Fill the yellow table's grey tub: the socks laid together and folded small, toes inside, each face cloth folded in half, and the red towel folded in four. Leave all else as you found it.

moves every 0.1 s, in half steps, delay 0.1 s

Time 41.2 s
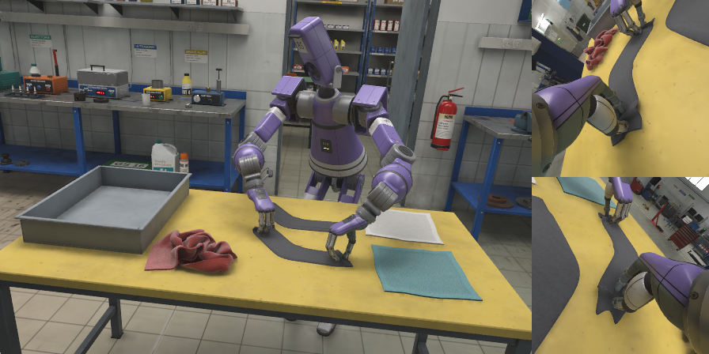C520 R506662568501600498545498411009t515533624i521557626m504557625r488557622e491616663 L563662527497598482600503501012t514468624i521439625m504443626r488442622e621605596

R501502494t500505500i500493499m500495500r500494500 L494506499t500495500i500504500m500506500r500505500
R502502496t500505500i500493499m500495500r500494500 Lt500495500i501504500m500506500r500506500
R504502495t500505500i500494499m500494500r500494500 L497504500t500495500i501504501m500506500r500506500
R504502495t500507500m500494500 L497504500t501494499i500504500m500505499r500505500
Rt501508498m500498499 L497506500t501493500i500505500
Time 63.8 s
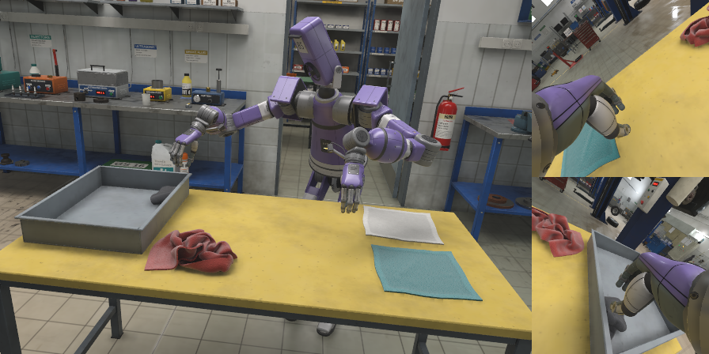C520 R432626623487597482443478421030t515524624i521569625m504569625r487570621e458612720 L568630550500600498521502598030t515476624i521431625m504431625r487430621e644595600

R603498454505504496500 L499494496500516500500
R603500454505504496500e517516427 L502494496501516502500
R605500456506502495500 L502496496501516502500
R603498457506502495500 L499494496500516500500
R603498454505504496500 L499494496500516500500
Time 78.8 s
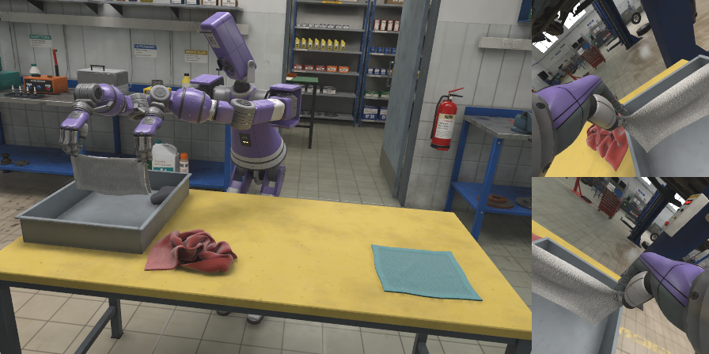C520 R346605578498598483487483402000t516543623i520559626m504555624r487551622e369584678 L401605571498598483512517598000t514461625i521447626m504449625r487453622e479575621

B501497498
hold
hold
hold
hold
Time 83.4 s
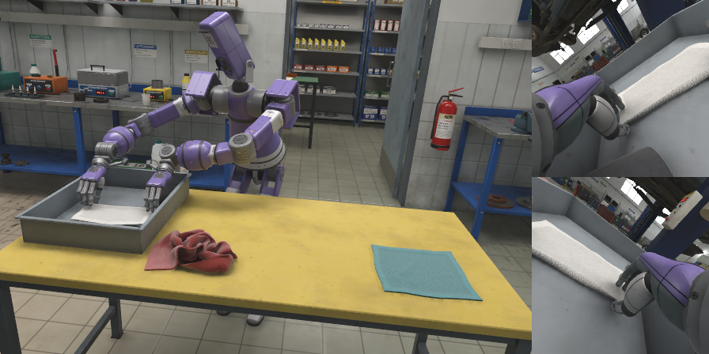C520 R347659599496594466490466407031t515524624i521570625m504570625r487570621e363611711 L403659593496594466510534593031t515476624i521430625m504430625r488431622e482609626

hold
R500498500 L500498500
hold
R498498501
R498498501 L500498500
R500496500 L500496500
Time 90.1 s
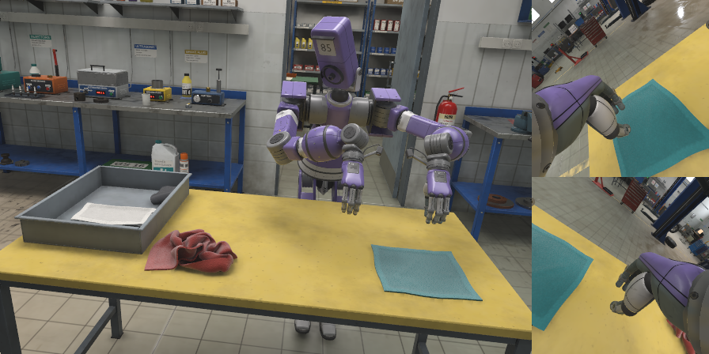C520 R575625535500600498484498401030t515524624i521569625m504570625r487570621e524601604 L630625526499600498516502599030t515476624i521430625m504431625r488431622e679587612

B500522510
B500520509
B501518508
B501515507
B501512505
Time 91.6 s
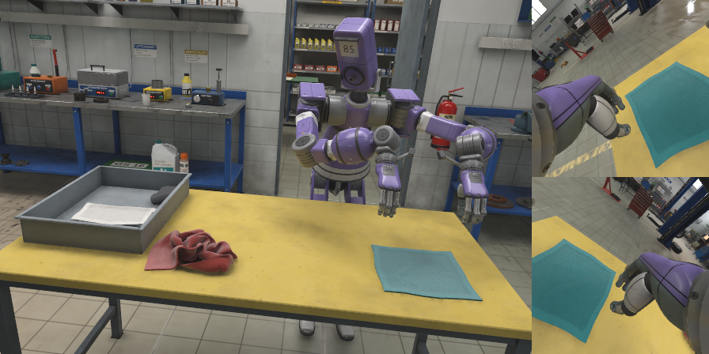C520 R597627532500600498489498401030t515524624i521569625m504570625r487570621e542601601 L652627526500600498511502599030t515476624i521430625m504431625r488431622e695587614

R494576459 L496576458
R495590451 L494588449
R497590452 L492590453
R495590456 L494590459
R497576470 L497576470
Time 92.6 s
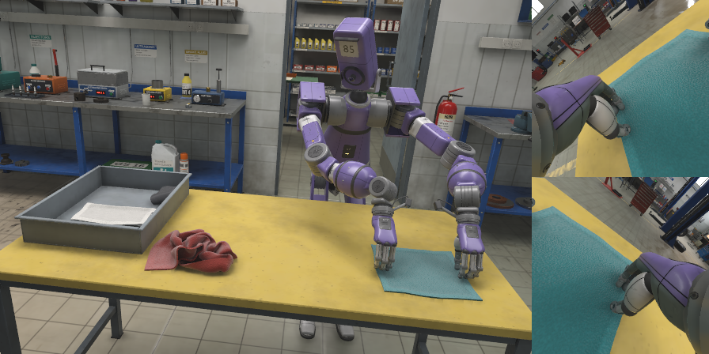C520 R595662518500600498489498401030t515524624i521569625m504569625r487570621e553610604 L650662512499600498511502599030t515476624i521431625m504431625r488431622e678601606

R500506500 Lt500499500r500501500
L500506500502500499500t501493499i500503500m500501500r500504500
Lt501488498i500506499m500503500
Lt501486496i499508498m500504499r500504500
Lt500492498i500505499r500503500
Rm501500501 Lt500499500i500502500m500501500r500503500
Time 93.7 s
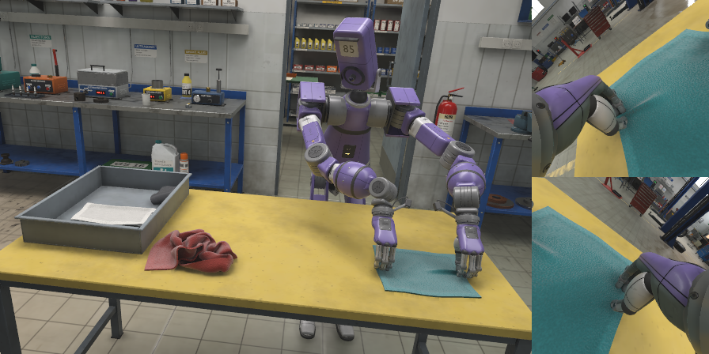C520 R596662518500600498489498401022t515528624i521565625m504565625r487565621e553610604 L650662512500600498511502599002t516457620i521441623m504439623r488439622e677602606

Rt500504500i500496500m500495500r500495500 Li499510497r500502500
Rt500504500i500496500m500495500r500495500 Lt502486494i499511496m500504499r500503500
Rt500505500i500495500m500495500r500495500 Lt502485494i500512496m500504499r500503500
Rt500505500m500495500r500495500 L503504500i500513496m500504499r500503500
Rt500505500i500495500m500496500r500495500 Lt502485493m501504499
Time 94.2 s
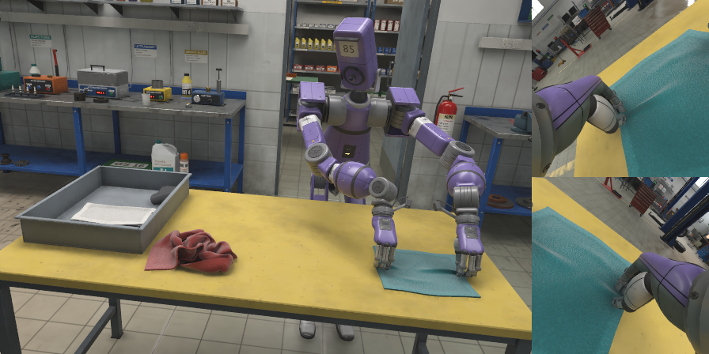C520 R596662518500600498489498401010t515533625i521559625m504557625r487557622e553610604 L650662512500600498511502599000t516456621i521441624m504443623r488443622e678602606

Rt500505500i500495500m500496500r500495500 Lt502484493i499514495m501505499r500502500
Rt500505500i500495500m500495500r500495500 Li499514495r500502500
Rt500506500i500494500r500495500 Lt501483492m500505498
Rt500507500i500494500m500495500r500495500 Li499515495m500505498r500502500
Rt500503499i500493498m500494499r500496500 Lt501482492
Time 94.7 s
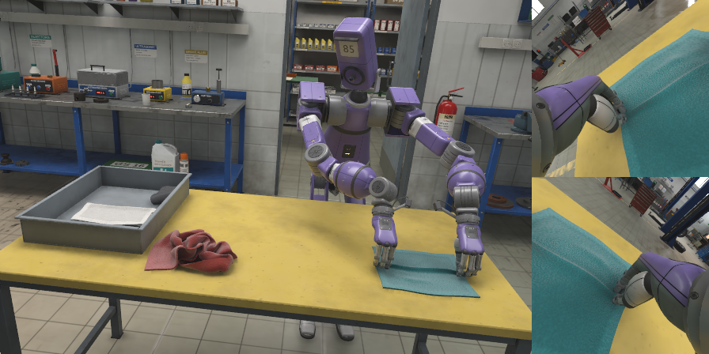C520 R596662518500600498489498401002t515537626i521554627m504553626r487550622e553610604 L650662512500600498511502599000t517456621i522442625m504444624r488445622e678602606

Ri500493498m500493499 Lm500506498
Rt501516495i499491497m500496498 Li498515494
Rt503528490i498487495m500495496 Lt502481491i498516494m500506498r500501500
Rt504537485i497482492m501493495
R497496500m501492495 L502494499
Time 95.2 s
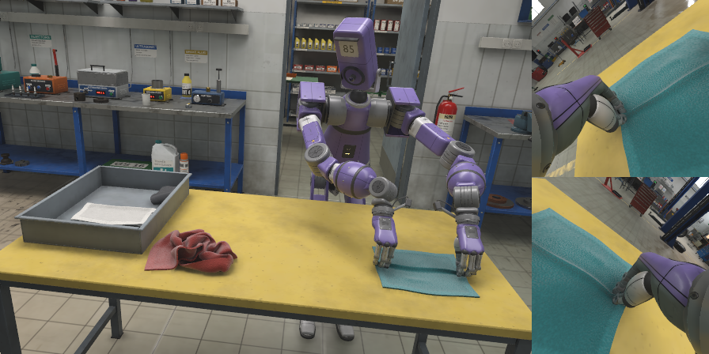C520 R596662518500600498489498401000t514537626i522551626m504551626r487547622e553610604 L650662512500600498511502599000t516456622i520442625m504445624r488447622e678602606

R497472500e485486494 L502470499t502480491m501506498r500501500
R499440498m500491495 L502440499
R500414500 L501414502i500517493
R498400501i496481491m501490495 L498400501t502479490m500507497r500501500
R497396500t504534485 L497396500
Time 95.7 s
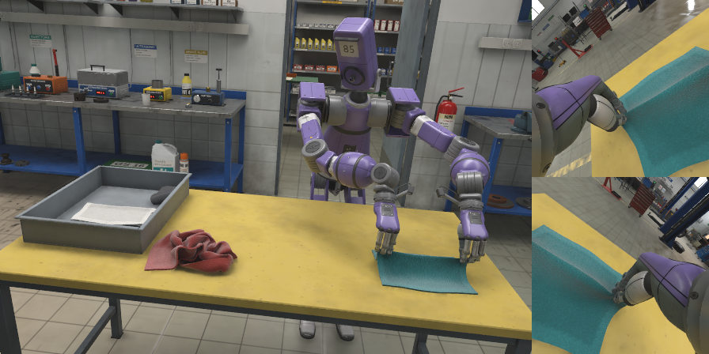C520 R595645518500600498489498401000t514539625i523551626m503551625r487547622e549603601 L650645512500600498511502599000t517456622i521442625m505445625r488448622e681595606

R488400497 L489400498e504452492
R474402495 L474402499e495448486
R454412492498498501500 L454412499500498500500
R434428489496494501500 L433428498496496501500
R416444485494494499500e432480503 L416444495493494500500
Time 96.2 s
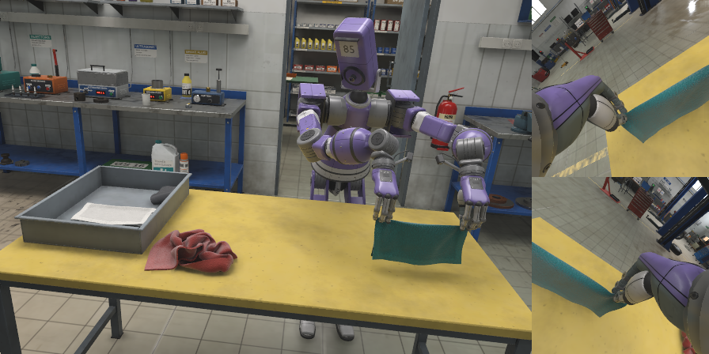C520 R586621516499600496491496401000t514540625i523551626m504551626r487547622e542594599 L641621511500600497509503599000t517456622i522442625m504446624r488449622e679583603

R406462485494494499500 L406462495493492500500
R404472485493492500500 L404472495494492499500
R401480485493492500500 L402480496494494499500
R400480483494494499500 L399480496493494500500
R400480483494494499500 L399480496493494500500
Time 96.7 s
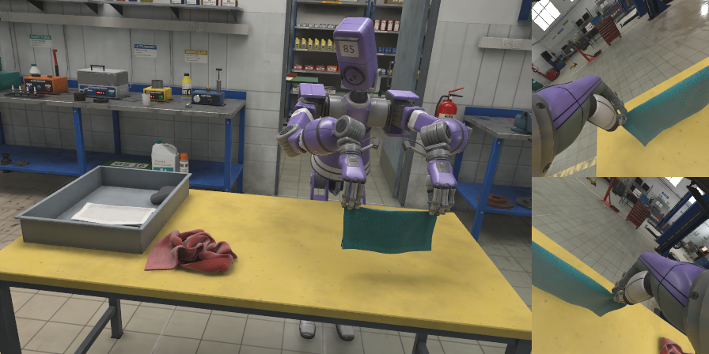C520 R560613512500600491497491400000t514540625i523552626m504551626r487547622e524592602 L614613510500600491503509600000t517456622i522442625m504445624r488449622e663580597

R402478483493494500500 L402478496494494499500e422478486
R400478483493494500500 L399478496494494499500e416474491
R402480483496494501500 L404478495493492500500
R404480485496494501500 L405480497493494500500
R414482485493494500500 L413482498494494499500
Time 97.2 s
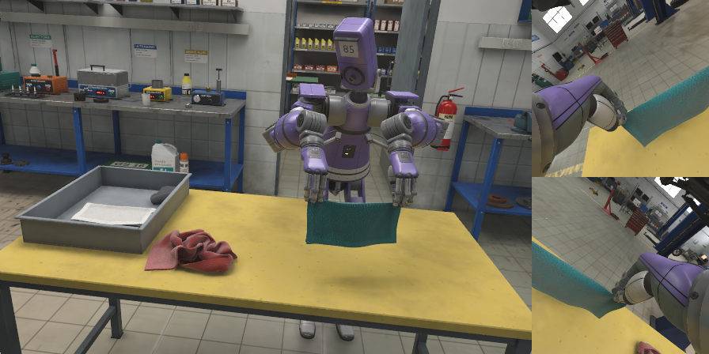C520 R533607507501599485503485401000t514540625i523552626m504551626r487547622e513589606 L588607509501599485497515599000t517456622i522442625m504445624r488449622e639575595

R432486489494496499500e479482508 L433488498496496501500e426478508
R455490494497498500500 L456490498496498501500e452478509
R482494496498498501500 L482494499
hold
hold
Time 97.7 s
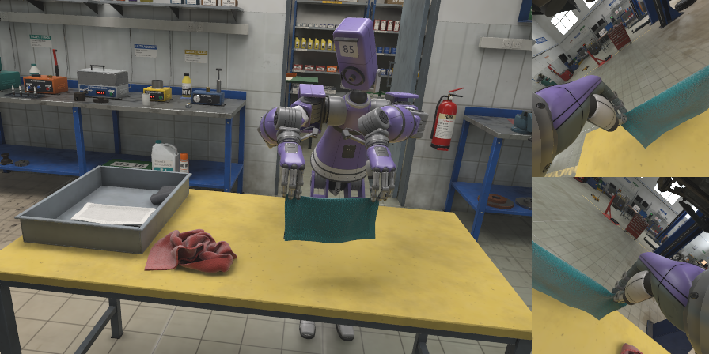C520 R523605505501598483506483402000t514540625i523552626m504551626r487547622e510586607 L578605509501598483495517598000t517456622i522442625m504445624r488449622e627571596

R500500500
hold
hold
hold
L500500500500498500500
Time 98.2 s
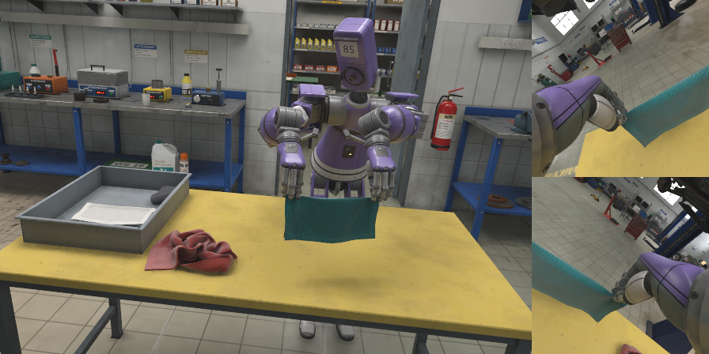C520 R523605505501598483506483402000t514540625i523552626m504551626r487547622e510586607 L578605509501598483495517598000t517456622i522442625m504445624r488449622e627571596

hold
B500498500
B500496499
B500494499
B500491498
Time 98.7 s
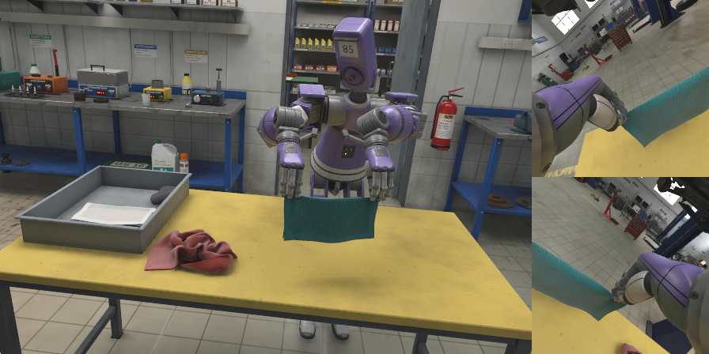C520 R521605505501598483505483402000t514540625i523552626m504551626r487547622e509586607 L576605509501598483494517598000t517456622i522442625m504445624r488449622e625571596

B500489498
B500487498
B500485498
B500482497
B500480496
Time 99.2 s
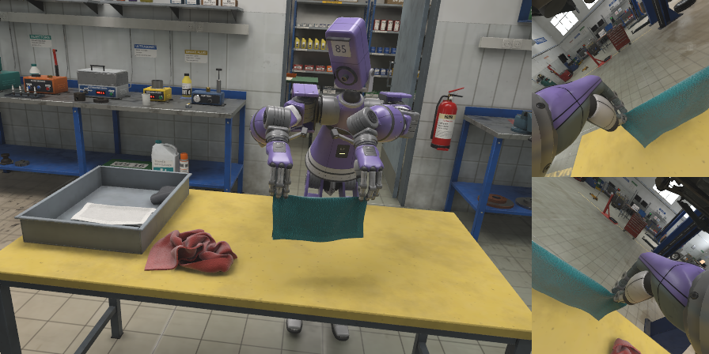C520 R512605506501598483505483402000t514540625i523552626m504551626r487547622e500586608 L567605509501598483495517598000t517456622i522442625m504445624r488449622e617571596

B500478496
B500476496
B499474496
B499472495
B500471495
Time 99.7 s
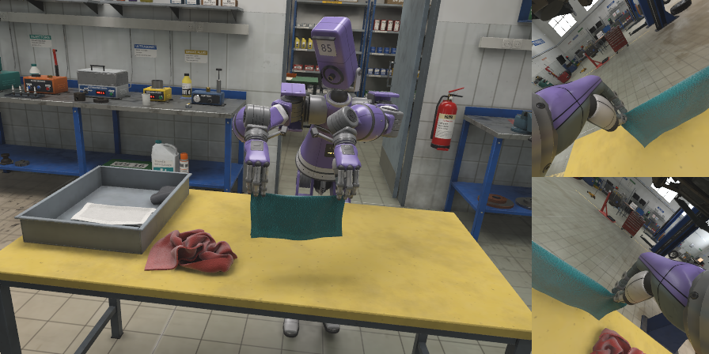C520 R496605508500598483503483402000t514540625i523552626m504551626r487547622e486586610 L551605510500598483497517598000t517456622i522442625m504445624r488449622e602571597

L500500500 B500469494
B500467494
B500467494
B500466494
B499463494
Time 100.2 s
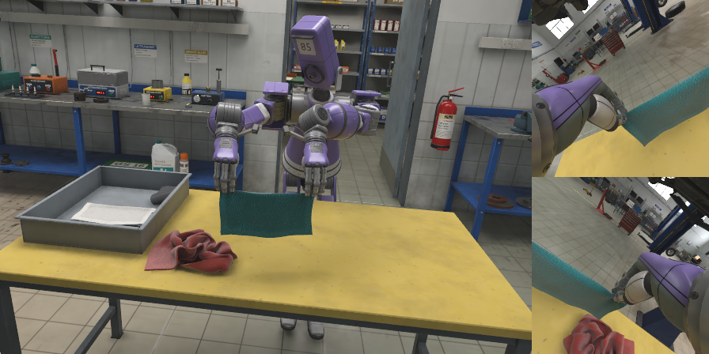C520 R474605511500598483501483402000t514540625i523552626m504551626r487547622e466586613 L529605512500598483499517598000t517456622i522442625m504445624r488449622e583571597

B499462494
B500462493
B500461493
B500461493
B499460493
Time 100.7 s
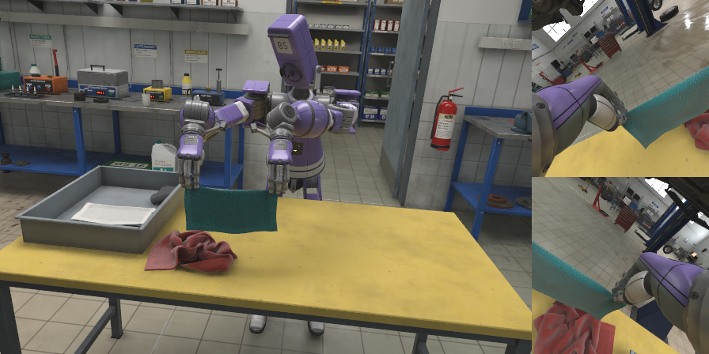C520 R449605515500598483498483402000t514540625i523552626m504551626r487547622e444586617 L504605514500598483501517598000t517456622i522442626m504445624r488449622e559571598

B499459493
B499460493
B500460493
B500460493
B500460493
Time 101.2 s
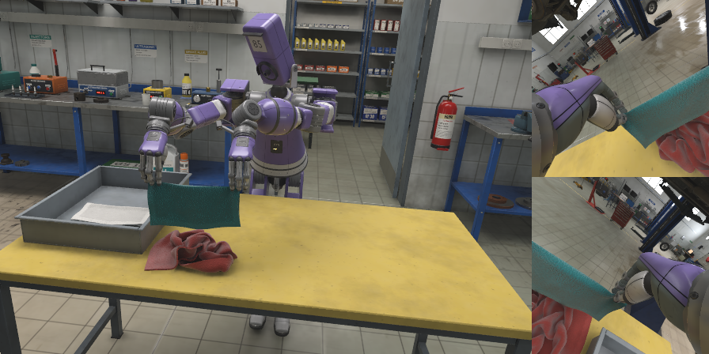C520 R422605520499598483496483402000t514540625i523552626m504551626r487547622e420586622 L477605518499598483504517598000t517456622i522442626m504446624r488449622e535571600

B499459493
B499460493
B500462493
B500462493
B500463493
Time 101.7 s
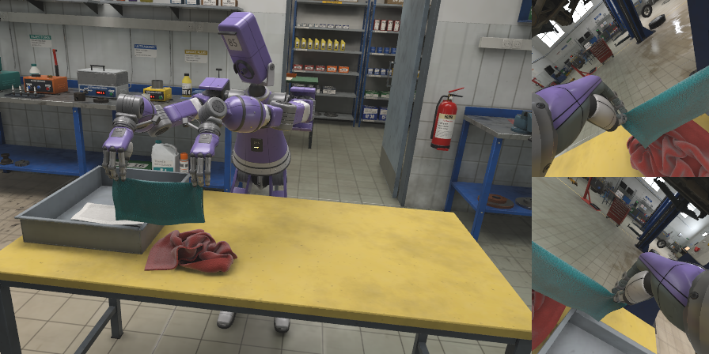C520 R396605525499598483493483402000t514540625i523551626m504551626r487547622e396586628 L451605522499598483507517598000t517456622i522442626m504446624r488449622e511571603

B499464494
B499465494
B500466494
B500468494
B500469495
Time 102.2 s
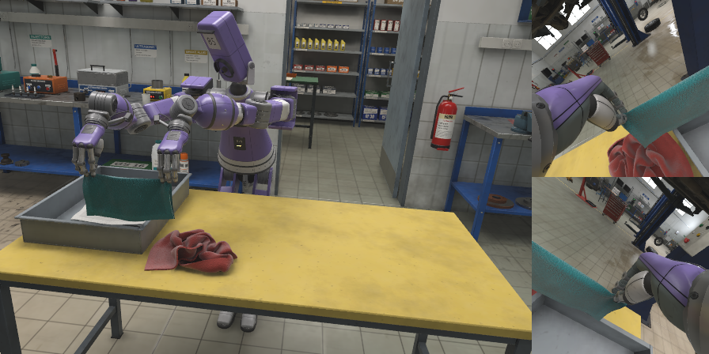C520 R374605531498598483491483402000t514540625i523551626m504551626r487547622e376586633 L428605526498598483509517598000t517456622i522442626m504446624r488449622e490571605

B500471495
B500473495
B500475495
B500476496
B499478496
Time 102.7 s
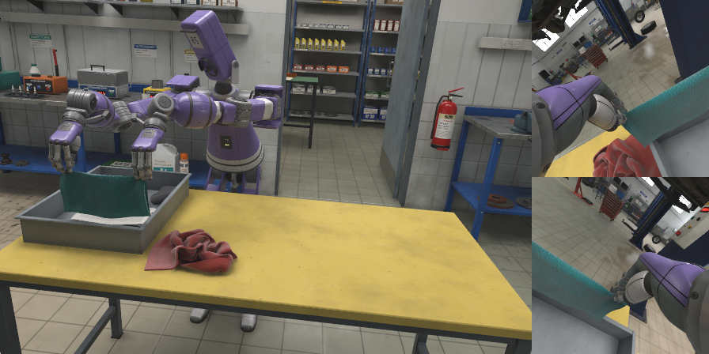C520 R356605535498598483489483402000t514540625i523551626m504551626r487547622e361586637 L411605529498598483511517598000t517456622i522442626m504446624r488449622e474571608

B499481497
B500482497
B500484497
B500487498
B500489498
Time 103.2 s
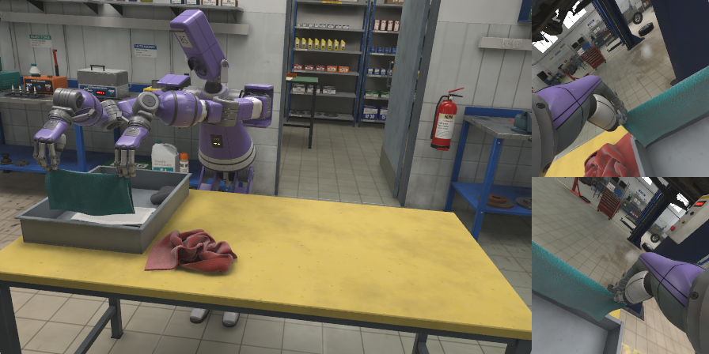C520 R345605538498598483488483402000t514540625i523551626m504551626r487547622e351586640 L400605532498598483512517598000t517456622i522442626m504446624r488449622e464571609

B500492499
B500494499
hold
hold
hold
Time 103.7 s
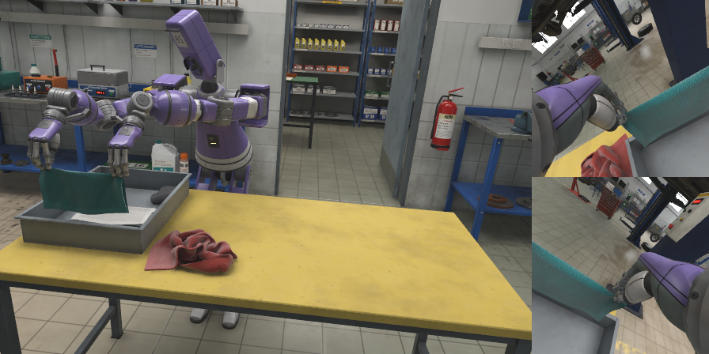C520 R342605539498598483488483402000t514540625i523551626m504551626r487547622e348586641 L397605532498598483512517598000t517456622i522442626m504446624r488449622e461571610

hold
hold
hold
hold
hold
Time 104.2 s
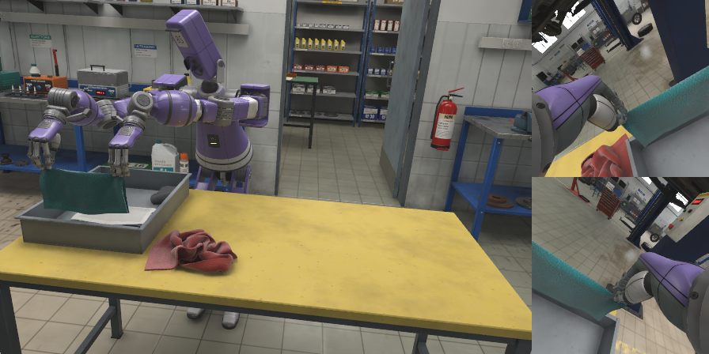C520 R342605539498598483488483402000t514540625i523551626m504551626r487547622e348586641 L397605532498598483512517598000t517456622i522442626m504446624r488449622e461571610

hold
hold
hold
hold
hold
R498526497 L499526498
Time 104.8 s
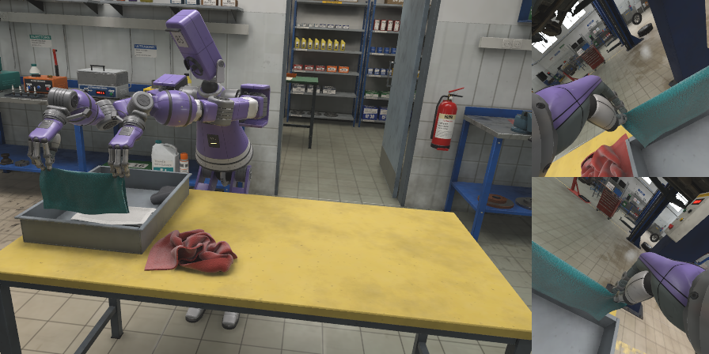C520 R342605539498598483488483402000t514540625i523551626m504551626r487547622e348586641 L397605532498598483512517598000t517456622i522442626m504446624r488449622e461571610

R496556495 L496556495
R496584491500498500500 L495584494500498500500
R494594489 L496594491
R495596494500498500500 L496596495
R500590503 L499590506
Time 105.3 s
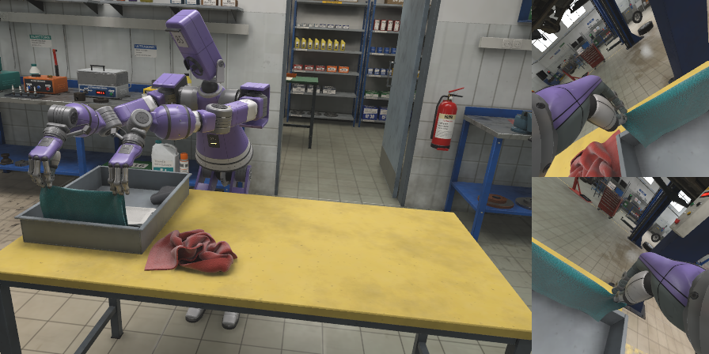C520 R341623537498599483489483402000t514540625i523551626m504551626r487547622e350596642 L396623531498599483511517598000t517456622i522442626m504446624r488449622e459582611

R503578528496500501500 L503578528496500501500e534540489
R504566552493500500500 L506566551493500500500e558534481
R505560566493500500500 L508562567493500500500
R506558568493500500500e456544581 L509558568493500500500
R507554562490500500500 L508552564491500502500
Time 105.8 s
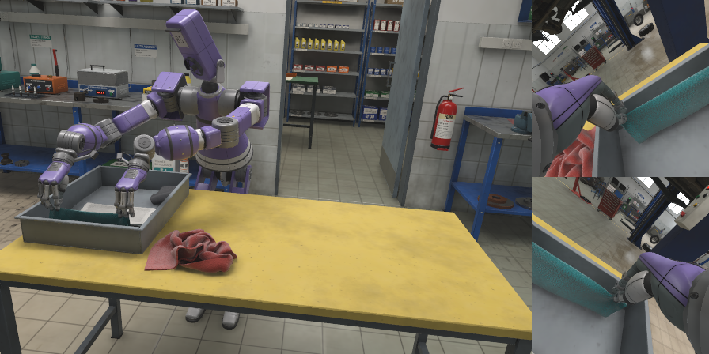C520 R342642548497598478489478403000t514540625i523551626m504551626r487547622e341610658 L397643542497597478511522597000t517456622i522442626m504446624r488449622e471592608

R507554562490500500500 L509554561491500502500
R507552562488500501500 L507552560490500500500
R507546555488500501500 L505544554488500501500
R505540549490500500500 L505540549490500500500e509524506
R504532542493500500500 L504534542493500500500e504518505
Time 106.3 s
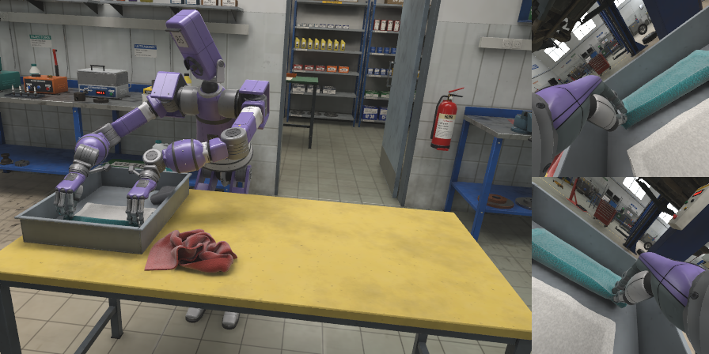C520 R344656564496595468489468406000t514540625i523551626m504551626r487547622e335618678 L399656558496595468511532594000t517456622i522442626m504446624r488449622e477601609

R504518525 L504518525
hold
L500502500
hold
hold
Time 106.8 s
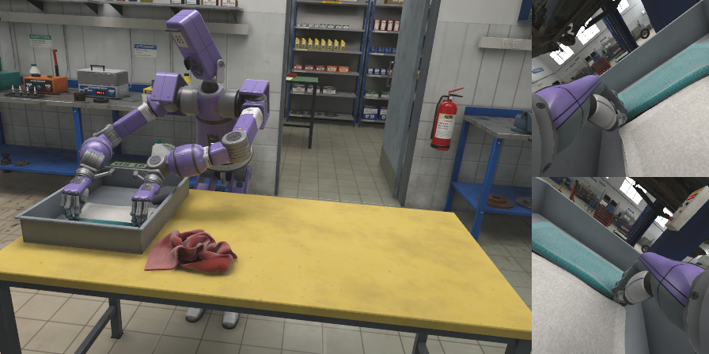C520 R345659568496594466489466407000t514540625i523551626m504551626r487547622e335619681 L400659562496594466511535593000t517456622i522442626m504446624r488449622e477603609

hold
R499502498
R497502500
hold
hold
hold
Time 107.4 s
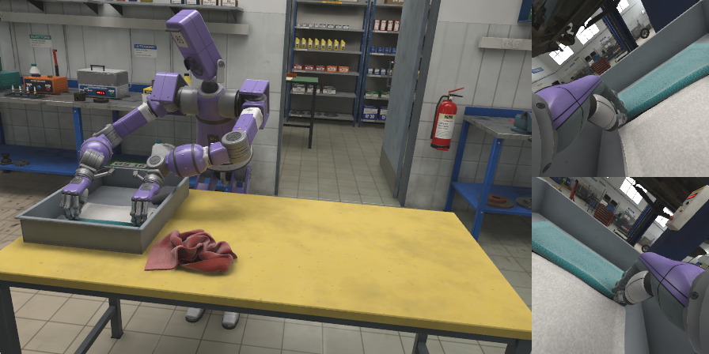C520 R345659568496594466489466407000t514540625i523551626m504552626r487547622e335619681 L399659562496594466511534593000t517456622i522442626m504446624r488449622e477603609

Rt504529487i496483492m501492495r500502500 Lt501483492i498515494m500504498r499499500
Rt502511494i498497498m500502498r500509501 L500500500t499497498i499505497m500497499r499492500
R500498500t501491499i499512500m500514500r499516501 Lt498514502i499493500m500488501r500488500
Rt501484499i499517500m500514499r500518500 Lt499520503i500490500m500486501r500485500
Rt501481500i498518499m501516500 Lt499522502i500489500m500488501
Rt500489500i499509499m500508500r501508499 Lt500511501i500494500m500495500r500493500
Rm500503500
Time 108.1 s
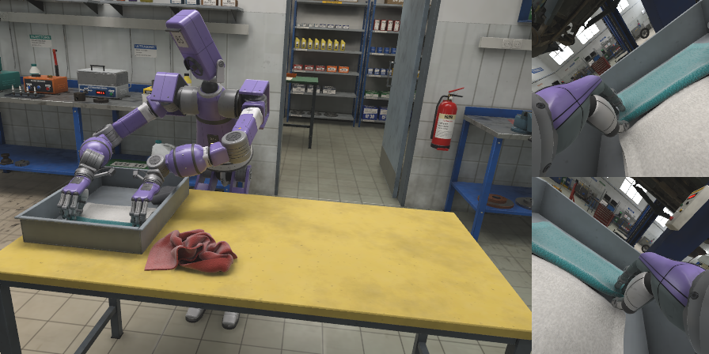C520 R345659568496594466489466407029t515526624i521570626m504569625r487567622e335619681 L399659562496594466511534593029t515475624i521431625m504431625r487432622e477603609

R500502500i500499500
Rm500499500 L500500500t499501500
R500500500 L500498500
Rt500499501
R500498500 L500498500
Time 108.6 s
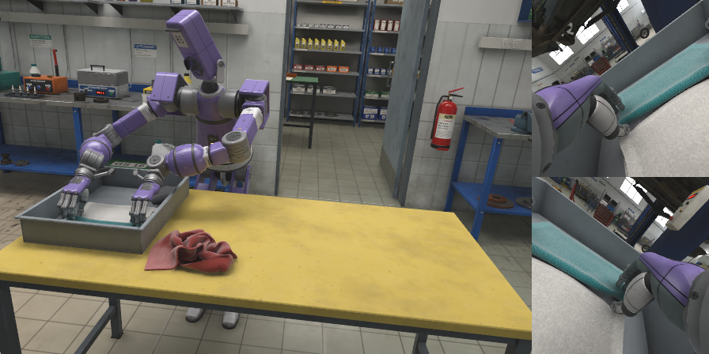C520 R345659568496594466489466407030t515524624i521570625m504569625r488570621e335619681 L399659562496594466511534593031t515476624i521430625m504430625r487430622e477603609

R500498500 L500498500
R500498500
R500484503 L501484502t500499500
R499462506 L501460504
R500434510 L500434510
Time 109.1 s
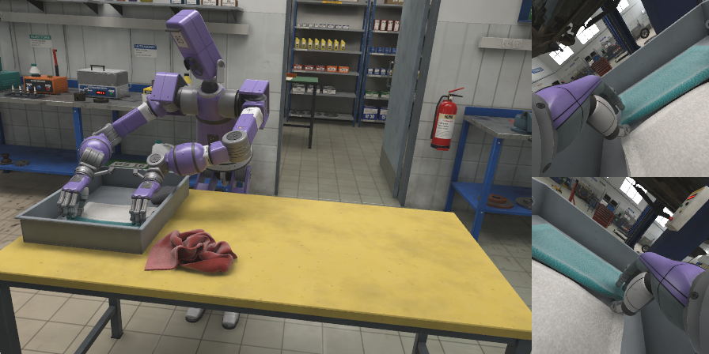C520 R344655569496594466489466407031t515524625i521570625m504569625r488570621e334618682 L399654562496594466511534593031t515476624i521430625m504430625r487430622e478601608

R502414513t500501500 L502416513e509454486
R504400515 L504402515e511444484
R508402517 L506402515e513448488
R522414519503498500500 L521414514504494499500e520458490
R543432520507494500500 L544434512508486501500e527470492
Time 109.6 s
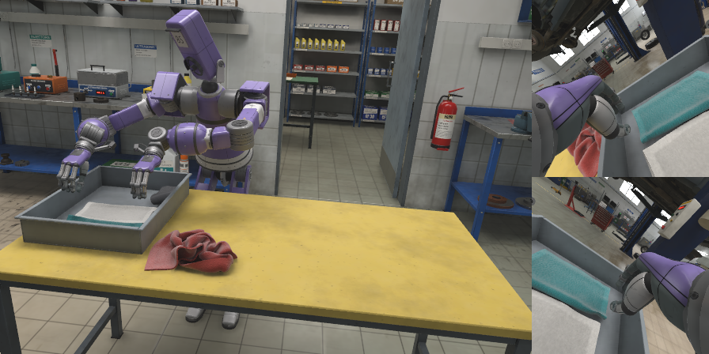C520 R347630573496594466490466407030t515524625i521570625m504569625r488570621e328608682 L402630566496594466509534594030t515476624i521430625m504430625r487430622e482588605

R566456525512490499500 L567464512511478502500e541482494
R583476527514488499500 L587486509514474502500e552492496
R594488529516488501500 L599496508517470502500e562500499
R598492527516488501500 L600500507520468503500e564504502
R598490527514488499500 L602502509520468503500e566504505
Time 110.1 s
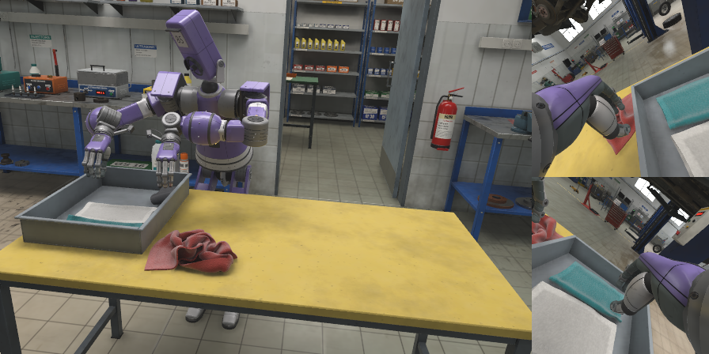C520 R369623581498598478499478402030t515525625i521570625m504569625r488570621e331607674 L425625570500598479485521597030t515476624i521430625m504431625r487430622e497586604

R599492528517488500500 L602502509517468502500e569500508
R600490530517488500500 L603500507517468502500e570478510
R596490528514488499500 L600500507517470502500e570458513
R584492525514490499500 L588500507517474502500e564450515
R564494519512492499500 L569500505514478502500e551458514
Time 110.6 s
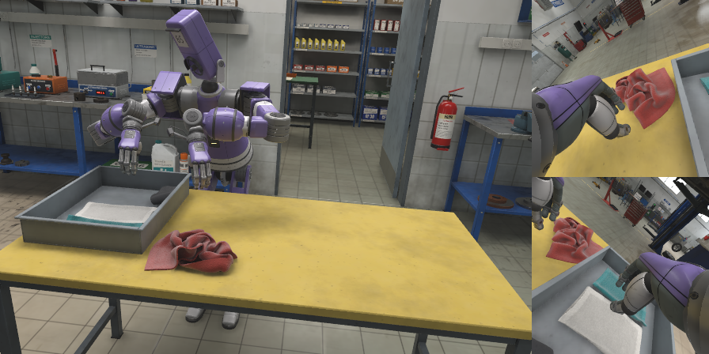C520 R395621589500600492509492401030t515525625i521570625m504569625r488570621e339608660 L451625572501600495459505591030t515476624i521430625m504431625r487430622e515580607

R541496511507496500500 L544502505508486501500e533474510
R516498505503498500500 L517500502
hold
hold
hold
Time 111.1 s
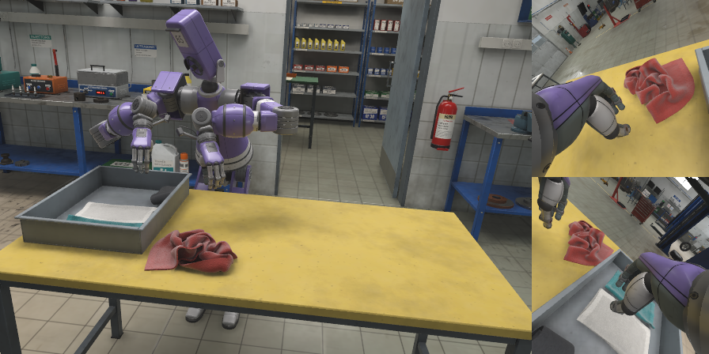C520 R400620590500600495512495401030t515525625i521570625m504569625r488570621e342608656 L457625573501600498453502588030t515476624i521430625m504431625r487430622e519576609

hold
Rt500498499i500501500m500502500r500501500 L493518488495506496500t500502500i500499500m500499500r500499500
L485538474489512496500
Rm500501500r500501500 L479556463484518495500
Rt500499500 L476564455481522494500
L474570452480524493500e481528494
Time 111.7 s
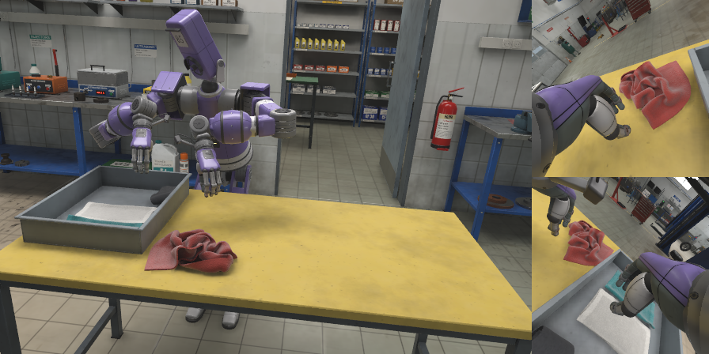C520 R400620590500600495512495401033t515523624i521571625m504571625r488571621e342608656 L454634566503599489463511592033t515477624i521429625m504430625r487429622e516582608

L475570454478524494500
L477566460480524493500
L483562468484520495500
L489556478489512498500
L493552488e486524501
